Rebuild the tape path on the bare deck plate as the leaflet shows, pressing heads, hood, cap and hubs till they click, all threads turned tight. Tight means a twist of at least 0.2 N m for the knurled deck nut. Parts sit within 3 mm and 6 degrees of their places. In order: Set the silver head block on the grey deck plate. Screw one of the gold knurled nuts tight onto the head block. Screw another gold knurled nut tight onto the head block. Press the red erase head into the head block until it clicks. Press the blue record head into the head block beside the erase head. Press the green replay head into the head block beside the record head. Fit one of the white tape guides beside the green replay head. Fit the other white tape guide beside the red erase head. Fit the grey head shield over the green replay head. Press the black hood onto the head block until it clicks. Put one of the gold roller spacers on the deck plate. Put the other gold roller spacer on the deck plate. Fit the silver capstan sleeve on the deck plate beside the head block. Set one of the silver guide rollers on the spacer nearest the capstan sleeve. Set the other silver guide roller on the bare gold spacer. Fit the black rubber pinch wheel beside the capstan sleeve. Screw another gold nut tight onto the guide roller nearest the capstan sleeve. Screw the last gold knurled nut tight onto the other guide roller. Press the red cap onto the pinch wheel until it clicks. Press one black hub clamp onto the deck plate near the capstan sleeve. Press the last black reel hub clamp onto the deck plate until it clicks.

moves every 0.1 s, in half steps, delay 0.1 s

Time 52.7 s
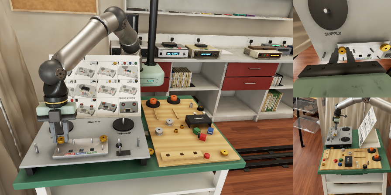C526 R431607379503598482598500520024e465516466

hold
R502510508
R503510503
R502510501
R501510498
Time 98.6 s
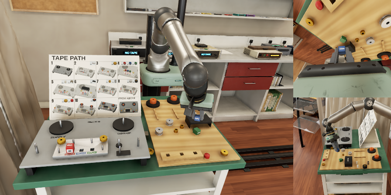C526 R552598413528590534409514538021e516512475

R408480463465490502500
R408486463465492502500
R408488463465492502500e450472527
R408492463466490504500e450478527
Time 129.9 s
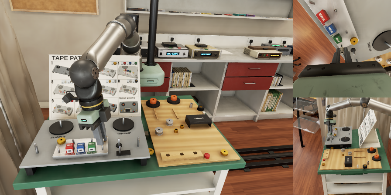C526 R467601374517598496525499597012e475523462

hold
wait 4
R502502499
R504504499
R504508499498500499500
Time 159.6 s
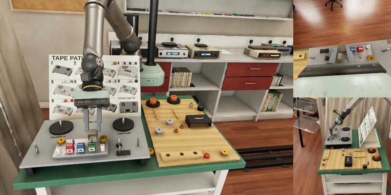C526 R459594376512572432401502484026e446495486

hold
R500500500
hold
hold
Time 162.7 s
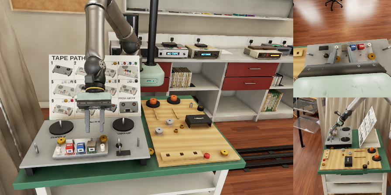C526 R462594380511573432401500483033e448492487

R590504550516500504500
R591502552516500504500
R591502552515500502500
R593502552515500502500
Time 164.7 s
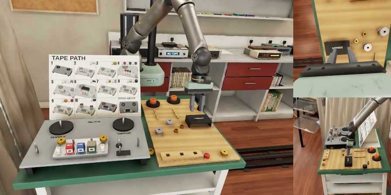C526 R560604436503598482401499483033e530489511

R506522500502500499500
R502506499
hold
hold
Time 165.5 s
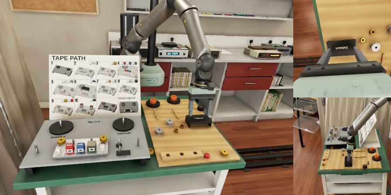C526 R563610437502599483401500483075e532493509

hold
hold
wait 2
R502514499
R504526499499500498500
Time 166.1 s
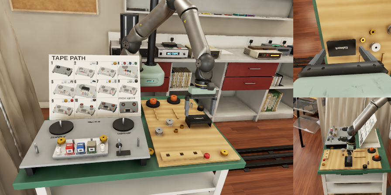C526 R563610437502599483401500483110e532493509

R505530496
R501526496
R499516496
hold
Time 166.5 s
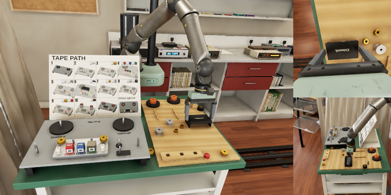C526 R564616437503599483401500483110e534496506

hold
hold
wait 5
R500498500500500500482
hold
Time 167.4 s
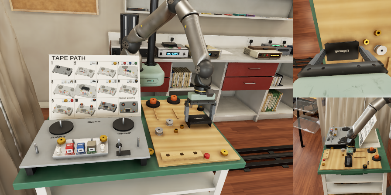C526 R564616436503598483401500483110e534496506

hold
hold
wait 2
R500482500
R500464500e497484520
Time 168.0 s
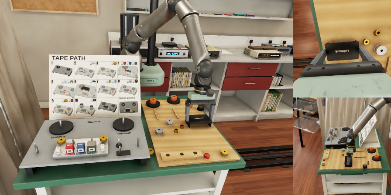C526 R564616436503598483401500483103e534496506

R498452501e494478523
R493446496e484474517
R465446481e470472505
R440452468
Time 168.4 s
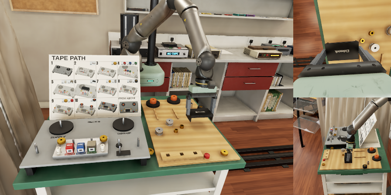C526 R563606436503598483401500483103e532491510

R423458458
R413464455
R409470452
R409474452
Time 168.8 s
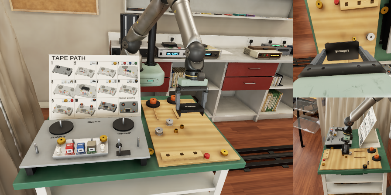C526 R544595426503598483401501483103e519485506

R409478452
R408484450
R407488448
R406492451
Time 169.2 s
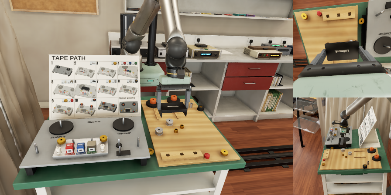C526 R526591416503599483401501483103e511484501

R406496451
R405498449
R405498449
R406498451499502502500e466522462
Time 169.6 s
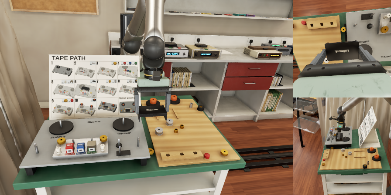C526 R505590405503599483401501483103e502486493

R406500451e466526462
R408500450e459528460
R405500449e454530459
R405500449e452534458
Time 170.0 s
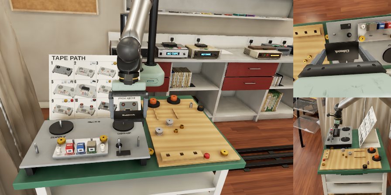C526 R484590394502599483401500484103e493492484

R406500451e450538459
R406500451e449544461
R409504452e449550461
R418510456e449552463
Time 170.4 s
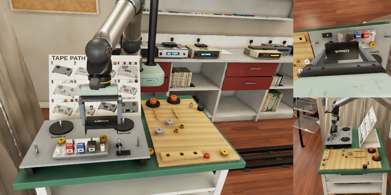C526 R460590381502599483401500484103e479504472

R445520470e464542471
R473528485e482528482
R492518494e493512492
R498506499e499502496
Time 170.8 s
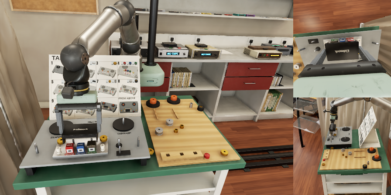C526 R450594376502599483401500484103e474510468

hold
hold
hold
R501502498
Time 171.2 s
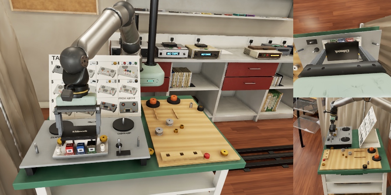C526 R450595375502598483401500484103e473510468

R503506495502498499500
R503510497
R500510500
R500510500
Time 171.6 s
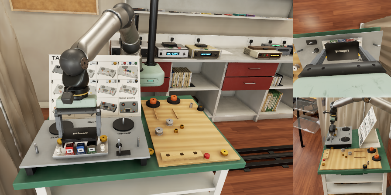C526 R450597375503599484401500483103e473512467

R500512500
R500512500
R500510500
R500512500
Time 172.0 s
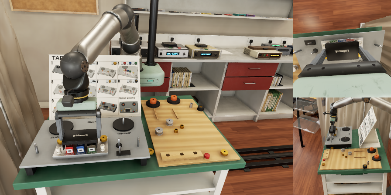C526 R450599375503599484401500483103e473513467

R500512500
R500510500
R500510500
R500510500
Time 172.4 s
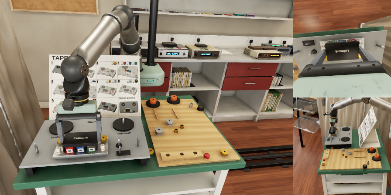C526 R450602375503599484401500483103e473514466

R500510500
R500506500
hold
hold
R500512500
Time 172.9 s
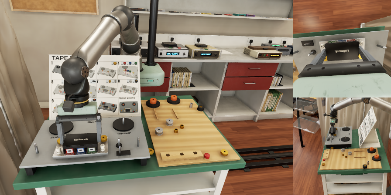C526 R450603375503599483401500483103e473514466

R500518500
R500524500
R500530500
hold
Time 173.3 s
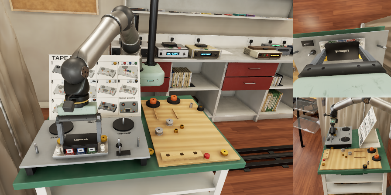C526 R450603375503599483401500483103e473515466

R502526499
R502512499
R500498500
R500496500
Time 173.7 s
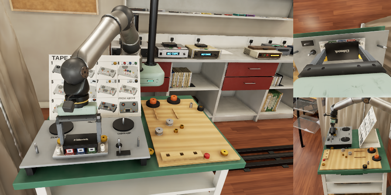C526 R450603375503598483401500483103e473514466

hold
R502494499
hold
R500500500500500500500
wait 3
R500500500500500500510
hold
hold
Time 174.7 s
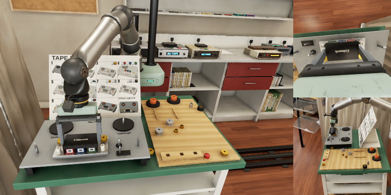C526 R450603375503598483401500483110e473514466

hold
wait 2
R500480500
R503460503
R514450511502500501500
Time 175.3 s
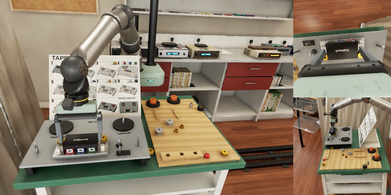C526 R450600375503598483401500483110e473513467

R529454519
R557470531502500501500
R581490547504500501500
R593500552506500500500
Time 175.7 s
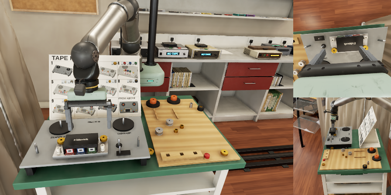C526 R459592381503599485401500483110e478505471

R593500552506500500500
R593500552504500501500
R593500552504500501500
R593500552506500500500
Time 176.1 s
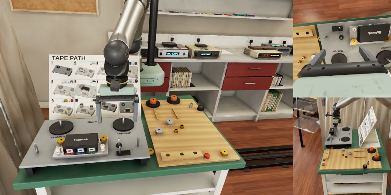C526 R483592394502599489401500483110e492494481

R593500552507500502500e553482532
R593502552507500502500e554484534
R595504551
R592506550504500501500
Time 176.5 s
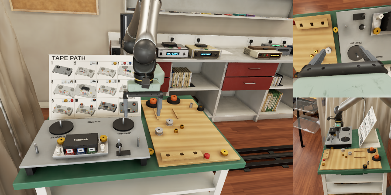C526 R504593406501600493401500483110e503490489

R592512550506500500500
R592518550506500500500
R588526551506500500500
R588534549504500501500
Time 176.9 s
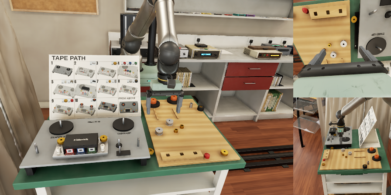C526 R522596416500600496401500483110e510489493

R585540546504500501500
R578546544504500501500
R566552539504500501500
R543550525
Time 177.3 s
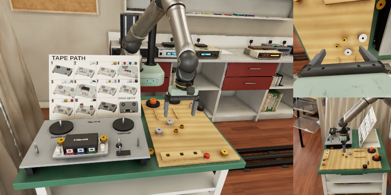C526 R541607427499600500401499483110e521494496

R517542509e521522494
R505522503
hold
R500500500
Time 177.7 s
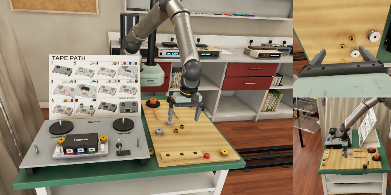C526 R544613428499600501401499483110e524497495

hold
hold
hold
R500510500499500498460
R498520501499500498460
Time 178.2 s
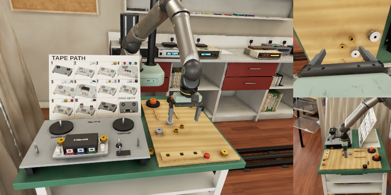C526 R544613428499600501401499483110e524497495

R498528501500500500460
R498530501500500500460
R500528500
R500522500
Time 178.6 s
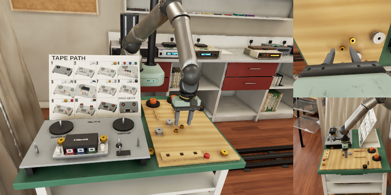C526 R544618428500600500401500484032e525499493

R500512500
hold
hold
hold
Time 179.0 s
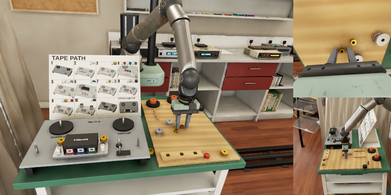C526 R543621428500600500401500483031e525501492

R500500500500500500477
hold
hold
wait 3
R500482500
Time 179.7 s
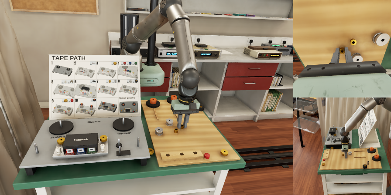C526 R543621428500600500401500483017e525501492

R500464500
R498452501
R494448495
R480442481
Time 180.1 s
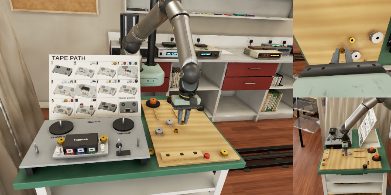C526 R543613428500600500401500483017e523496495

R463436465500498500500
R448440451500496500500
R437448442500496500500
R431462435500496500500
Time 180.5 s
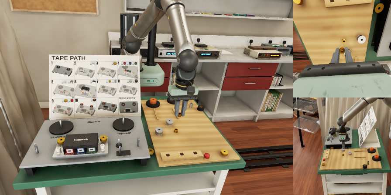C526 R536601421500600500402500482017e517493494

R427476430500496500500
R424490429500496500500
R424498429500496500500e472534454
R423500429498494501500
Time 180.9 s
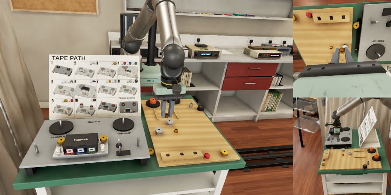C526 R520595406500600500402501479017e509496486

R424500429498494501500
R428504432500496500500
R436510438500496500500
R456522459
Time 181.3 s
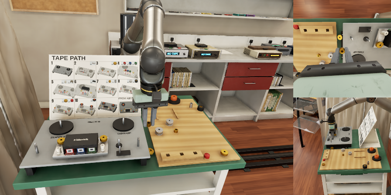C526 R503595390500600500403500475017e501506475

R477528480
R491520492
hold
hold
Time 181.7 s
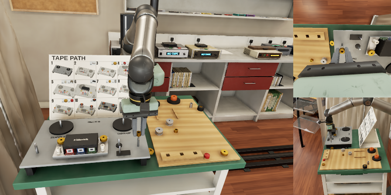C526 R496600384500600500403500474017e497512470

hold
hold
R502504499
R503506497500498500500
R503510497
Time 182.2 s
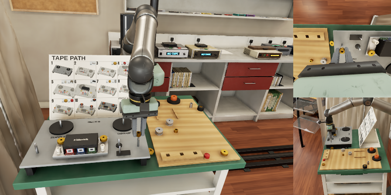C526 R496600384500600500403500474017e497512469

R500510500
R500510500
R500510500
R500512500
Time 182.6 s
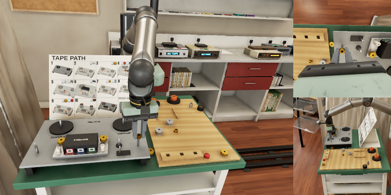C526 R497602383500600500404500473017e497514469

R500512500
R500512500
R500512500
R500510500
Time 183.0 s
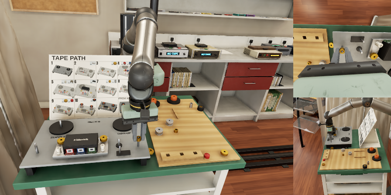C526 R496605383500600500404500473017e497515468

R500510500
R500512500
R500512500
R500510500
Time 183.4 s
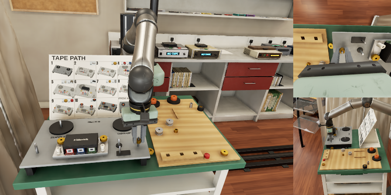C526 R496608383500600500404500473017e497516468

R500510500
R500510500
R500510500
R500512500
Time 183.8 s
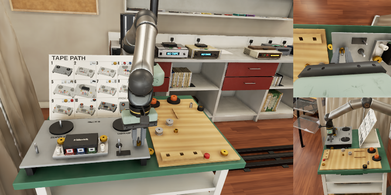C526 R496610383500600500404500473017e497517467

R500510500
hold
hold
hold
